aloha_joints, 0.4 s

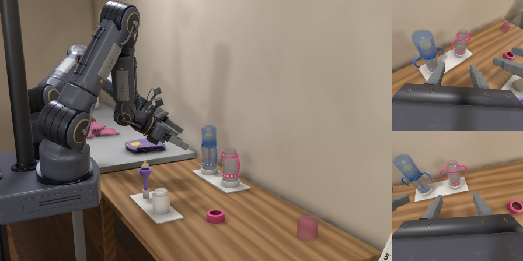R joints -38 45 -5 130 56 -57 155, 468 -68 188, 83 -13 -55, -15 -99 0, 66. L joints 44 53 56 122 32 -20 80, 515 69 194, 62 -57 -54, -67 -74 1, 54. Torso joints 578. Base. Camera -165 -1463 595, 43 87 -23, 89 -45 -2
[0.767, 0.927, 0.980, 2.137, 0.561, -0.354, 1.396, 0.49, -0.658, 0.790, -0.086, 2.274, 0.972, -0.987, 2.714, 0.60, 0.578, 0.000, 0.000, 0.000]

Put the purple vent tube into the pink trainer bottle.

[1.028, 0.785, 0.984, 2.297, 0.545, -0.317, 1.400, 0.49, -0.832, 0.812, 0.080, 2.330, 1.431, -1.030, 2.720, 0.60, 0.578, 0.000, 0.000, 0.000]
